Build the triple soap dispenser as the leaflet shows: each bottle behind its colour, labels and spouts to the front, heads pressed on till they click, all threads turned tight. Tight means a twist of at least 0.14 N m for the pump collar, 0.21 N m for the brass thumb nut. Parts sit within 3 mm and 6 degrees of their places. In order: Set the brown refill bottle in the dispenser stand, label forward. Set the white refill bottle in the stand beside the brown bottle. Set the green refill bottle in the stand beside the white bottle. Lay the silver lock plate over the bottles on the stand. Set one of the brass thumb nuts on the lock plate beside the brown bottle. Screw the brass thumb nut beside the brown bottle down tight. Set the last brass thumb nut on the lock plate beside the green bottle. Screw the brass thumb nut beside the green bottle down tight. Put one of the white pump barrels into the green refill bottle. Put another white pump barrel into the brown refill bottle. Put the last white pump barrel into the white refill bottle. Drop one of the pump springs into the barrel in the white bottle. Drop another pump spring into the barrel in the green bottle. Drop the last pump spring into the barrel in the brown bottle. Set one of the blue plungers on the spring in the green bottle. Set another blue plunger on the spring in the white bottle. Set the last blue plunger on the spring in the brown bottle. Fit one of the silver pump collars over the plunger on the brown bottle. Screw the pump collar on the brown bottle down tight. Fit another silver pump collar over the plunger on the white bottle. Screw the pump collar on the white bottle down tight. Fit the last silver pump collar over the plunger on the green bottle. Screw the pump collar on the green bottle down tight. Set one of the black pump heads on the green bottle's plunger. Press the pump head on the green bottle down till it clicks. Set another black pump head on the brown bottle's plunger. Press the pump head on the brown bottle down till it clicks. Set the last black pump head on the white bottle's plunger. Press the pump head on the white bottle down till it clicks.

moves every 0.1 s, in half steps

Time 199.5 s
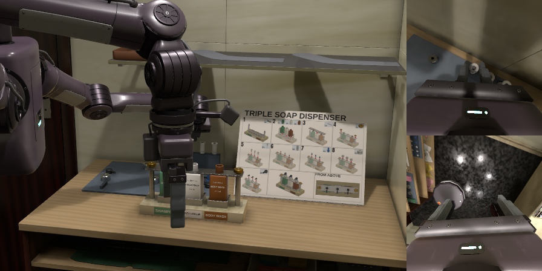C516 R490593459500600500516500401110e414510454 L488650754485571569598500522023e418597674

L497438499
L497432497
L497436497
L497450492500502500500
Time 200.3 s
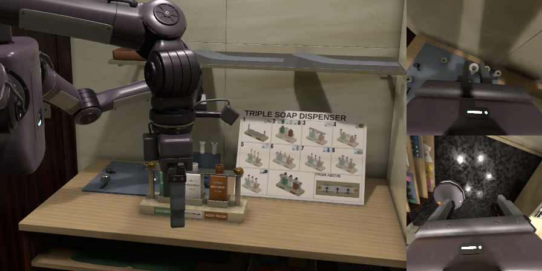C516 R490593459500600500516500401110e414510454 L486629742492572569599500511023e408602676

L477484402500524500500
R497500499 L478488399498524501500
L480488399498526501500e460556461
L480488399498526501500e461550459
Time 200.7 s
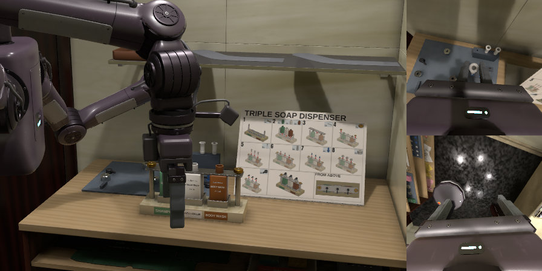C516 R490593459500600500516500401110e414510454 L482625720506572569600500491023e397615669

L478486399498524501500
L478482399498526501500
L480478399498526501500
L481474401498526501500
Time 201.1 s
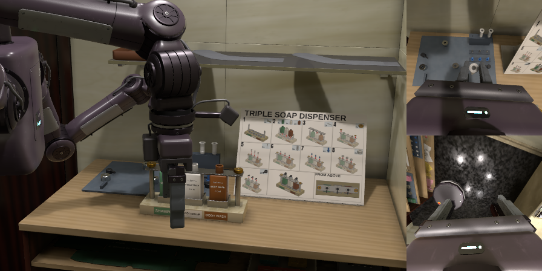C516 R489593459500600500516500401110e414510454 L477621698520572566596500472023e391625658

L481472401500526500500
L481472402500526500500
L483474406500526500500
L484476414500524500500
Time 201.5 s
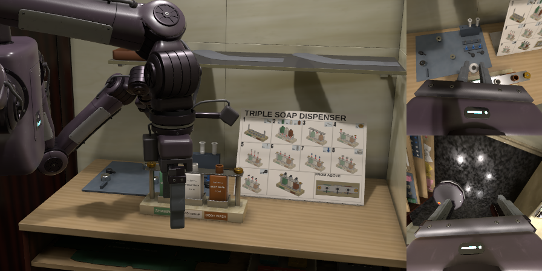C516 R490593459500600500516500401110e414510454 L473614677533572562589500453023e389631646

L489480434500518500500
L492486454500514500500
L495492476
L496498495
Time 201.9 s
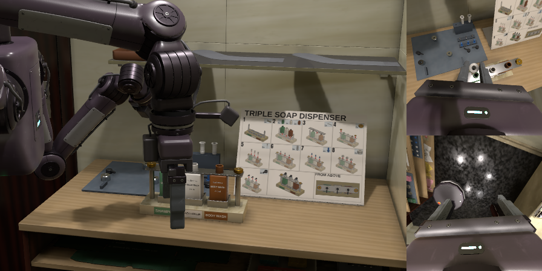C516 R490593459500600500516500401110e415510454 L472611668538571559584500446023e388633641

hold
hold
hold
R496498501
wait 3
L511510496501500497500
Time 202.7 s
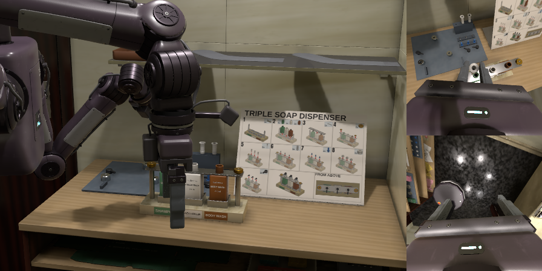C516 R489593459500600500516500401110e414510454 L472612668537572559584500446023e388633641

L522520490
L514534493
L505548496
L500560500
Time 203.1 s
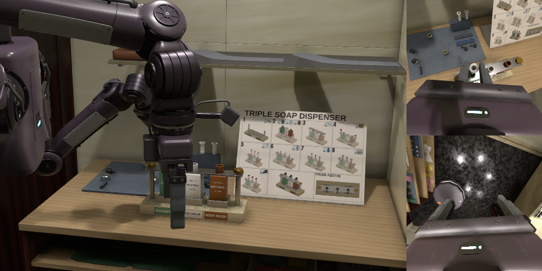C516 R490593459500600500516500401110e414510454 L476619666538571560584500446023e385631647

L496564501
L496554501
L498544501
L498540501
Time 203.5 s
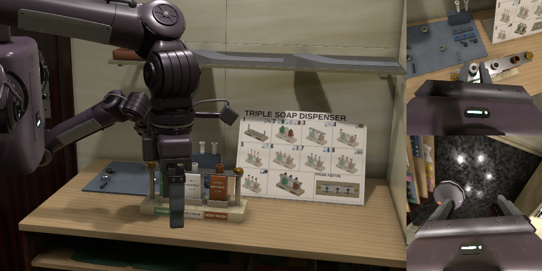C516 R489593459500600500516500401110e414510454 L476632666538571560584500446023e377627655

L498538501
L498538501
L498536501
L496520501
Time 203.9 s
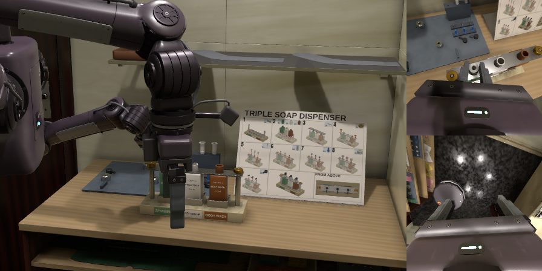C516 R489593459500600500516500401110e414510454 L476641666538571560584500447023e375622662

L496506501
L498504501501500502497
hold
hold
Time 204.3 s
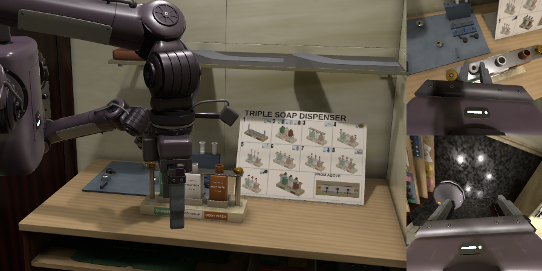C516 R489593459500600500516500401110e415510454 L476641666538570560585500447023e375621663

hold
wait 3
L496502501498500501516
hold
hold
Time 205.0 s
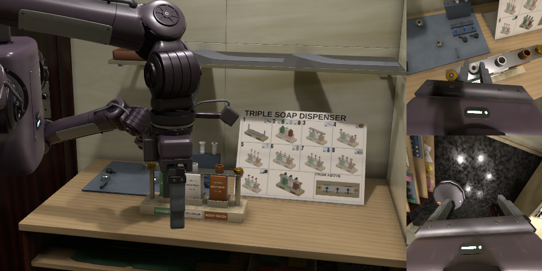C516 R490593459500600500516500401110e415510454 L476641666538571560585500447027e375622662

hold
hold
hold
L498498501
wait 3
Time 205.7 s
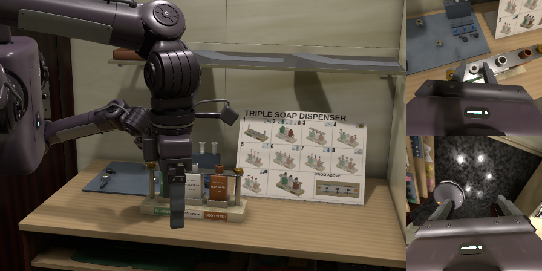C516 R489593459500600500516500401110e414510454 L476641666538571560585500447039e374622662

L499484504
L503470509500502500500
L510470528
L520476548499504498500
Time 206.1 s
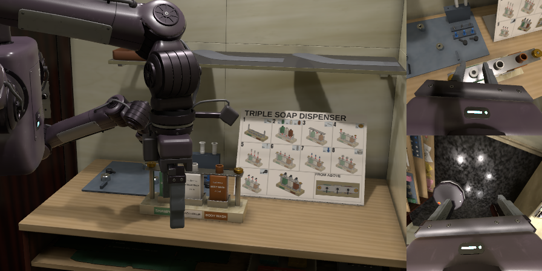C516 R489593459500600500516500401110e414510454 L477637669538571559584500446039e376625658

L530490570499508498500
L536502587500508500500
L537508595500508500500
L539512594500508500500
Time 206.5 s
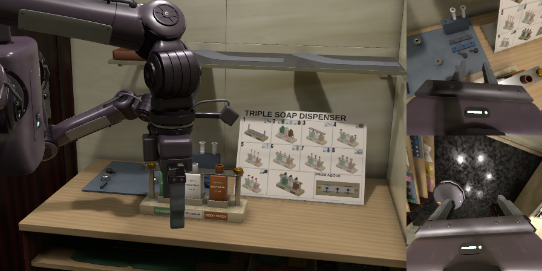C516 R490593459500600500516500401110e414510454 L485637687541571556581500441039e380625659

L538514593500508500500
L538512593500510500500e523470539
L538512593499510498500e525468538
L539514594499508498500e527464539
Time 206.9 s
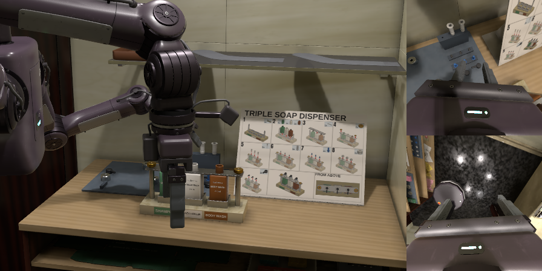C516 R489593459500600500516500401110e414510454 L494640708545572553576500436039e385618667

L539514594502508499500e534464534
L538514593502508499500
L538514593500508500500
L538514593501508497500
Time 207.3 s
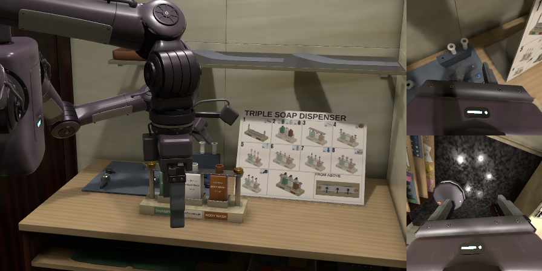C516 R489593459500600500516500401110e414510454 L503644729548572550572500431039e394611674

L536514587501508497500
L531512580502508499500
L523506564502506499500
L516504543502504499500
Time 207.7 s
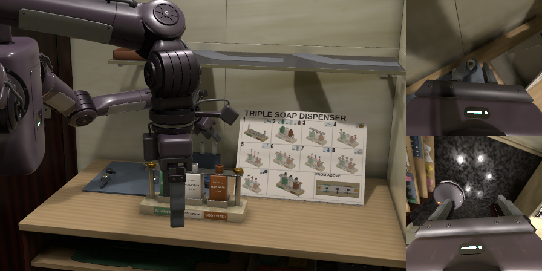C516 R490593459500600500516500401110e414510454 L511647747551571548568500427039e406603677

L508500521
hold
L495498498500500500500
hold
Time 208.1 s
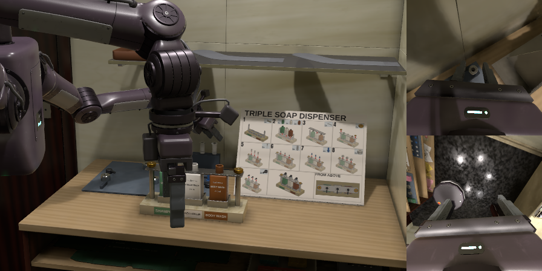C516 R489593459500600500516500401110e414510454 L512647749552571547568500426039e408601677

L497500499
L499508498
L497516499
L497520499
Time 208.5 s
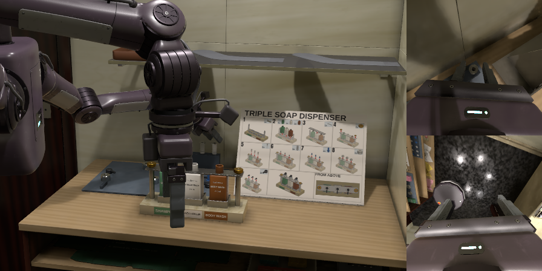C516 R489593459500600500516500401110e414510454 L512649749552571547568500426039e409601676

L497518499
hold
L496500499
hold
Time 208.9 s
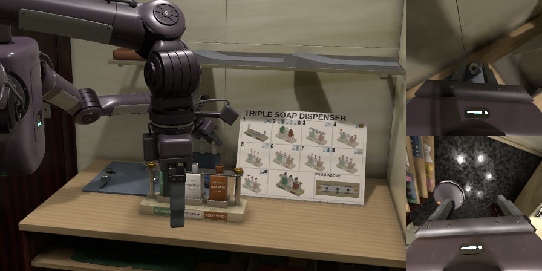C516 R489593459500600500516500401110e414510454 L512652750552571547568500426039e409602676

L497496499500500500482
hold
hold
hold
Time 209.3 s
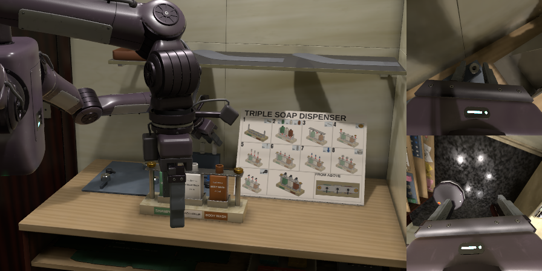C516 R489593459500600500516500401110e414510454 L512652750552571547568500426034e409601676

hold
hold
L497498499
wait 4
L497496497
hold
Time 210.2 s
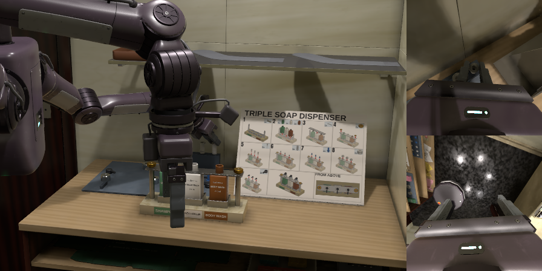C516 R489593459500600500516500401110e414510454 L512652749552571547568500426023e409601676

hold
L497498497
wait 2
L497476499
L497454499e503496501
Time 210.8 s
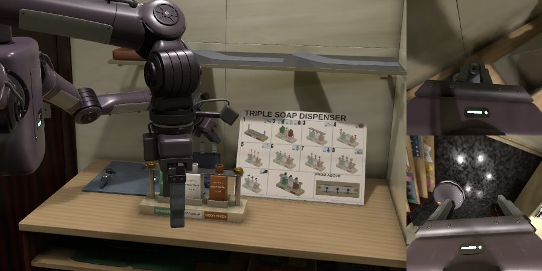C516 R490593459500600500516500401110e414510454 L512649750552571547568500426023e408601676

L497436499
L499434496
L499438498
L497452492
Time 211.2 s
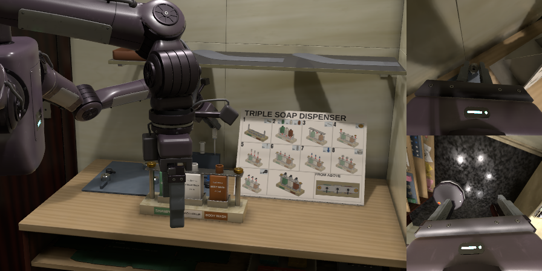C516 R489593459500600500516500401110e414510454 L512636749552571547568500426023e408599678

L497462475503500497500
L498472454506500493500
L499480428506500493500e469534490
L499484409504500494500e471536485
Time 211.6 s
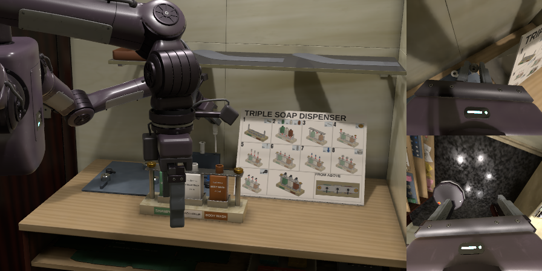C516 R489593459500600500516500401110e414510454 L512630737554567550568500426023e402603677

L499486398503500497500e477532483
L499482398e489528481
L497480399e502528476
L497476399499500503500
